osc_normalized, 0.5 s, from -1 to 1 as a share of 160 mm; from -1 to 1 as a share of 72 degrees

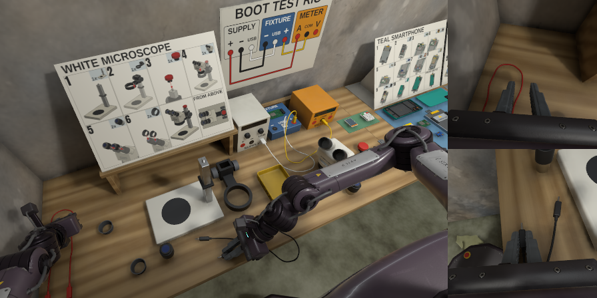R 340 114 16, 5 67 -74, 100 -7 0, 10. L 603 529 67, 74 7 -67, 10 -100 0, 24. Base. Camera 129 204 762, 60 -24 -77, -38 -92 -1

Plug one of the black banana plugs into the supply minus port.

[0.034, -0.041, 0.237, 0.000, 0.001, -0.025, 0.99, 0.000, 0.000, 0.000, 0.000, 0.000, 0.000, 0.56, 0.000, 0.000, 0.000]
